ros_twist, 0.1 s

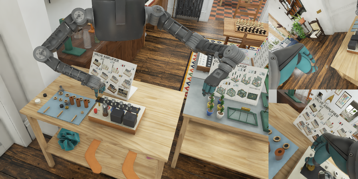R 194 -175 956, -1 -2 -100, -92 39 0, 39, tips 26 20 124, 23 75 126, 6 74 126, -10 41 66. L 652 369 1288, 2 -5 -100, -49 87 -5, 4, tips 15 -33 124, 16 -61 125, 7 -43 74, -10 -40 66. Base. Camera 1348 -142 1936, -76 15 -63, 17 98 3

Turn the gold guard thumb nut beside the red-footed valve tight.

right_twist: {linear: {x: 0.043, y: 0.018, z: 0.001}, angular: {x: 0.00, y: 0.00, z: 0.00}}
right_gripper: {position: 0.035}
right_thumb: {thumb_x: 0.000, thumb_y: 0.000, thumb_z: 0.000}
right_index: {index_x: 0.000, index_y: 0.000, index_z: 0.000}
right_middle: {middle_x: 0.000, middle_y: 0.000, middle_z: 0.000}
right_ring: {ring_x: 0.000, ring_y: 0.000, ring_z: 0.000}
left_twist: {linear: {x: 0.000, y: 0.000, z: 0.000}, angular: {x: 0.00, y: 0.00, z: 0.00}}
left_gripper: {position: 0.005}
left_thumb: {thumb_x: 0.000, thumb_y: 0.000, thumb_z: 0.000}
left_index: {index_x: 0.000, index_y: 0.000, index_z: 0.000}
left_middle: {middle_x: 0.000, middle_y: 0.000, middle_z: 0.000}
left_ring: {ring_x: 0.000, ring_y: 0.000, ring_z: 0.000}
cmd_vel: {linear: {x: 0.000, y: 0.000}, angular: {z: 0.00}}
